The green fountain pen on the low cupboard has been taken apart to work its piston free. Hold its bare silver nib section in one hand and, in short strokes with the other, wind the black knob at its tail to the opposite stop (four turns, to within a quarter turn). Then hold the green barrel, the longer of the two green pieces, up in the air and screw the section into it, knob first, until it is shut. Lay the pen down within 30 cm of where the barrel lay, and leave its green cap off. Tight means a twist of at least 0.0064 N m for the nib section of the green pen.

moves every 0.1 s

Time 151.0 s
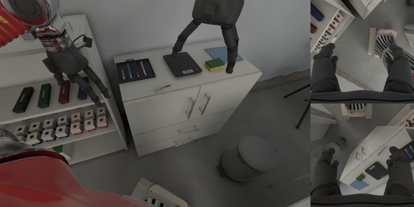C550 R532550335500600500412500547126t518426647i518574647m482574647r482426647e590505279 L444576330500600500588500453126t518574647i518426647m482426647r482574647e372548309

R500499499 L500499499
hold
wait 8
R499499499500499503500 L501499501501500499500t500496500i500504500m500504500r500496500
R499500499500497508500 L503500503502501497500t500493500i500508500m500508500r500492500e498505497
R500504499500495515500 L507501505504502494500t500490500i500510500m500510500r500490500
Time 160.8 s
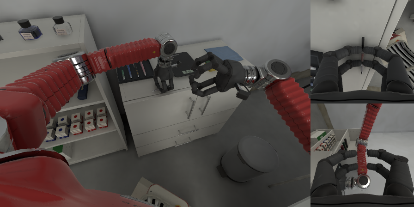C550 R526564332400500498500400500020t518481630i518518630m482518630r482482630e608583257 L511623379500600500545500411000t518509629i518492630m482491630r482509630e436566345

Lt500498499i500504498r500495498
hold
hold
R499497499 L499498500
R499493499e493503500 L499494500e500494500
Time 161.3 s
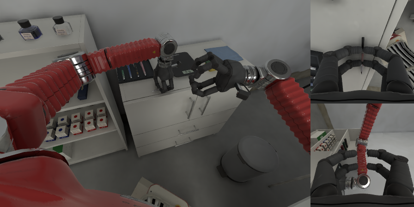C550 R526564332400500498500400500020t518481630i518518630m482518630r482482630e608582257 L511623379500600500545500411000t518509629i518492630m482491630r482509630e436566345

R499487499e486502500 L499487500e500486500
R499482498e483497500 L500480499e500478499
R499477498e483491500 L500476499e500475499
R500473499e483488501 L500472499e501473499
R499472499e485485502 L500472499e500473499
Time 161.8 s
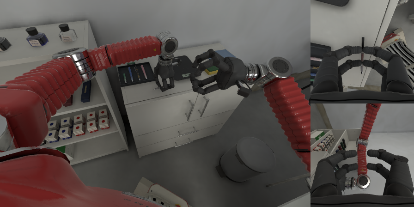C550 R527563334400500498500400500020t518481630i518518630m482518630r482482630e601587259 L511622381500600500545500411000t518509630i518492630m482491630r482509630e437562346

R499475499e488483501 L500474499e500474499
R499477499e490482500 L500477499e501476498
R500478499e491482500 L500478500e501476498
R500477499e491481501 L499477500e500476498
R500477499e492481501 L499476499e500476498
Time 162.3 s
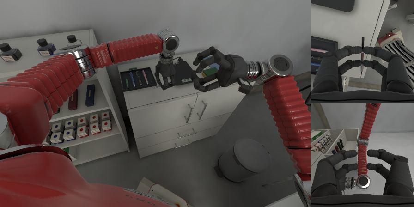C550 R528562336400500498500400500020t518481630i518518630m482518630r482482630e597591261 L513621383500600500545500411000t518509630i518492630m482491630r482509630e438562348

R499476499e492480501 L500476499e500476498
R499476499e492480501 L500477499e500477499
R500478499e492480500 L499478499e500477498
R500478499e492481500 L499478499e500477499
R499477499e493480501 L500477499e500477499
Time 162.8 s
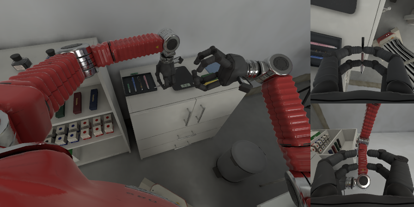C550 R529563337400500498500400500020t518481630i518518630m482518630r482482630e594591262 L513621385500600500545500411000t518509630i518492630m482491630r482509630e439560348

R499477499e493481501 L500477499e500477499
R500478499e493481501 L500478499e500478499
R499478499e492481501 L500478500e500477499
R499478499e492481501 L499478499e500477499
R499480499e491482501 L499479499e500477499
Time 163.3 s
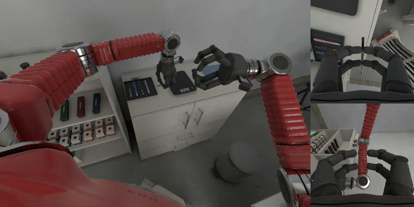C550 R530563338400500498500400500020t518481630i518518630m482518630r482482630e591593264 L514621386500600500545500411000t518509630i518492630m482491630r482509630e440560349

R500484499e491483500 L499483499e501479499
R500489499e491489500 L500490499e501486499
Re494497501 L500496499
hold
R499498500 Lr500494496
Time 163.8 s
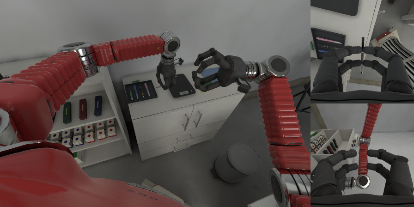C550 R530565339400500498500400500020t518481630i518518630m482518630r482482630e587595264 L514624386500600500545500411000t518509630i518492630m482491630r482509630e441561349

hold
hold
L497495497500496500500
L495492495500492500500
L491487491500485500500
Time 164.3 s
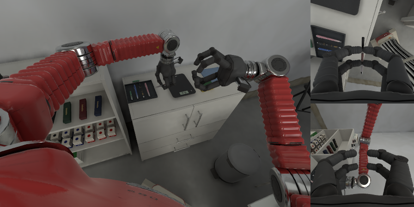C550 R530565339400500498500400500020t518481630i518518630m482518630r482482630e587595264 L513622385500600500550500413000t518509630i518492630m482491630r482509630e439560349

R499498498 L486482487500478500500
L481476482500469500500
L478472479500463501500
L477470478500461501500
L477470478500461501500
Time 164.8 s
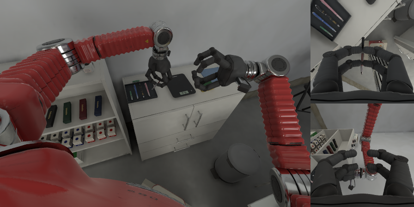C550 R530565339400500498500400500020t518481630i518518630m482518630r482482630e587595264 L504610376499600501588501453000t518509630i518492630m482491630r482509630e427557348

L477470478500461500500
L477470478500461500500
R496499500 L477471478499461501500
R493499501 L478470478499460501500
R486498503 L478470478500461501500r500495497e478485494
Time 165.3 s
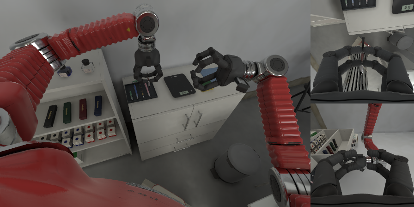C550 R529565339400500498500400500020t518481630i518518630m482518630r482482630e587595264 L492596365499600500598501522000t518509630i518492630m482491630r482509630e415553345

R479498505 L477470478500461501500e478478494
R472499507 L476470478500460500500e477479492
R468499509 L476470478500459500500e479483491
R467499509 L476469478500459501500e478479490
R467499509500500500500 L477470478500460501500e481478490
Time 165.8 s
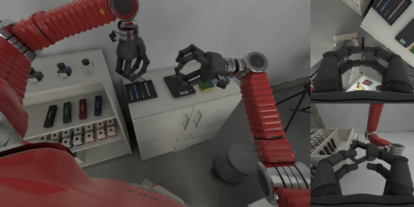C550 R515565343400500497500400500020t518481630i518518630m482518630r482482630e579594269 L480581354498600501559501581000t518509630i518492630m482491630r482509630e403543340

R467499509 L478469477500460500500e479482488
R467499509 L479471478500462500500e483487489
R470498508 L487476483500469500500
R476499506 L498482487500476501500
R484499505 L512488493499485501500e511492509
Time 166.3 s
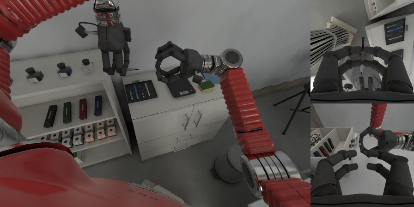C550 R499565348400500497500400500020t518481630i518518630m482518630r482482630e570592274 L472568345498600500502500600000t518509630i518492630m482491630r482509630e397536337

R491499503499500500500e495498502 L521494497e518489512
L524497499e519489512
L522499500500500500500e517489510
L519498500
R499498499 L518498500
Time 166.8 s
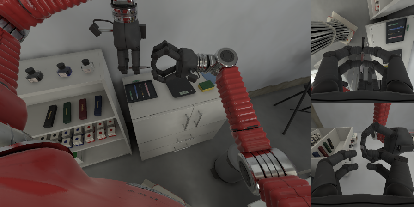C550 R497565349400500497500400501020t518481630i518518630m482518630r482482630e569592274 L483567344497600499496500600000t518509630i518492630m482491630r482509630e406530342

L517499500
L516499500e513494506
R500499499 L511499500e507492503
L507498499e503492501
hold
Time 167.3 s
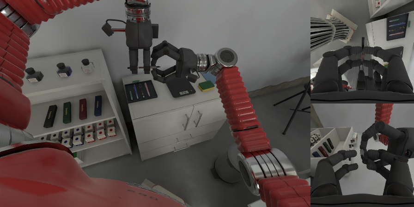C550 R496565349400500497500400501020t518481630i518518630m482518630r482482630e569592274 L489567344497600499497500600000t518509630i518492630m482491630r482509630e412527345

hold
hold
hold
Rt500502500i500498500m500498500r500502500
Rt500506500i500495500m500495500r500505500 L500499499
hold
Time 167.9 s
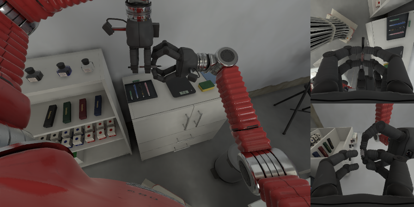C550 R497564349400500497500400501014t518485630i518515631m482515630r482485631e569591275 L490566344497600499497500600000t518509630i518492630m482491630r482509630e412526345

Ri500495500m500495500r500505500
Rt500503500i500495500m500495500r500505500 Li500503499
Rt500503500i500495500m500495500r500505500
Rt500503500i500495500m500495500r500505500
Rt500504500i500500499m500495500r500505500
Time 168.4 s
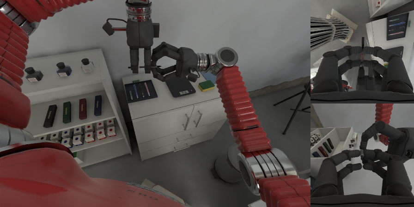C550 R497564349400500497500400501004t518490631i518510631m482508631r482492631e569591275 L490566344497600499497500600000t518509630i518492630m482491630r482509629e412526345

Rt500499500i500499499m500498500r500502500
Rt500502498i500494497m500497497r500504497
Rt500505496i500489494m500492494r500508494
Rt500507495i500487492m500490492r500511492 Li500504498
Ri500488493m500490494r500509494
Rt500508496i500487493r500510494
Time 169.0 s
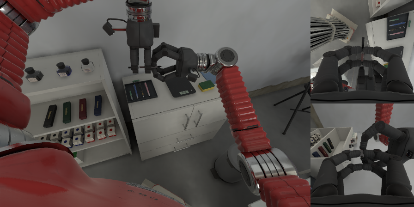C550 R497564349400500497500400501002t518491630i518509631m482506629r482494629e569591275 L490566344497600499497500600000t518509630i518492630m482491630r482509629e412526345

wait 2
Lt500499500i500502499m500503499r500497499
Lt500500499i500501500m500501500r500499500
Lt500501500i500499500m500499500r500501500
hold
Lt500501500i500498500m500499499r500501499
Lt500502500i500498500m500499499r500501499
Lt500505500i500494500m500495500r500505500
Lt500505500i500494500
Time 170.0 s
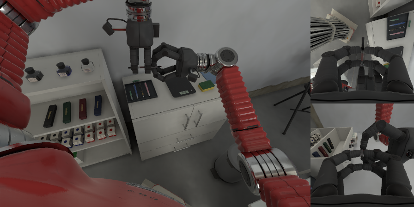C550 R497564349400500497500400501002t518491630i518509631m482506629r482494629e569591275 L490566344497600499497500600007t518512630i518489630m482488630r482512629e412526345

Lt500504501m500496501r500504501
hold
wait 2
Lm500499500
hold
L500498499500500498500
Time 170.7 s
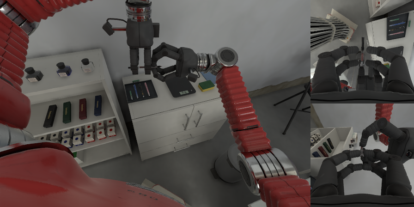C550 R497564349400500497500400501002t518491630i518509631m482506629r482494629e569591275 L490566344497600499497500600015t518516631i518485630m482484630r482516630e412526345

L499498499501500496500
L498498499501499492500
L498497499501499486500
L497496499500500480500
L496496499501500474500
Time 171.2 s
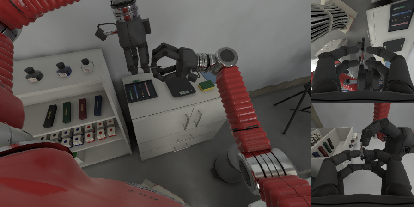C550 R497564349400500497500400501002t518491630i518509631m482506629r482494629e569591275 L490565344521598500496501600015t518516631i518485630m482484630r482516630e402529340

L495496499501500472500
L494495499501500471500
L494495499501500471500
L494496498501500471500
L494496498501501470500
